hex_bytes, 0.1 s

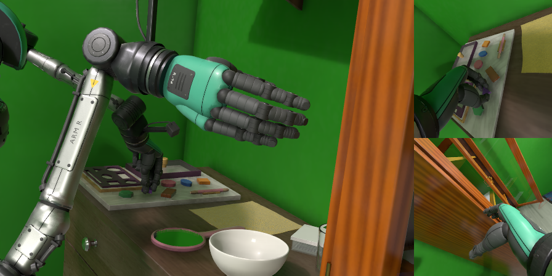R 100 123 789, 96 18 21, 21 3 -98, 96, tips 15 -12 123, 21 106 124, 4 106 125, -13 107 122, -28 104 102. L -94 491 1572, 1 100 -1, -34 -1 -94, 11, tips 15 -33 125, 24 -59 126, 6 -59 126, -10 -41 60, -21 -41 54. Base. Camera 1312, 2 22 97, 100 -10 0

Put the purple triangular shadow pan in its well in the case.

80080080080080080000080080080080080080080080080080080080080080080075E7B97A08088298A5FE9800800800800800800800800800800800800800800800800800800
